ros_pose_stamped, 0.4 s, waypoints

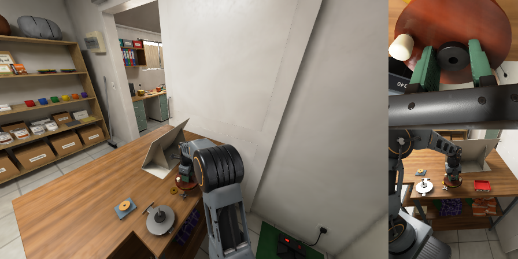R 527 -68 946, 0 0 -100, 69 -72 0, 39. Base. Camera 46 127 1511, 80 -39 -46, -44 -90 1
pose: {position: {x: 0.5271, y: -0.0678, z: 0.9459}, orientation: {x: -0.928, y: -0.373, z: 0.001, w: 0.001}}
gripper: {position: 0.0393}
base: {forward: 0.0000, left: 0.0000, turn_left: 0.000}

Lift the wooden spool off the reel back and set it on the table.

pose: {position: {x: 0.5575, y: -0.1237, z: 0.9004}, orientation: {x: -0.951, y: -0.309, z: -0.001, w: 0.000}}
gripper: {position: 0.0246}
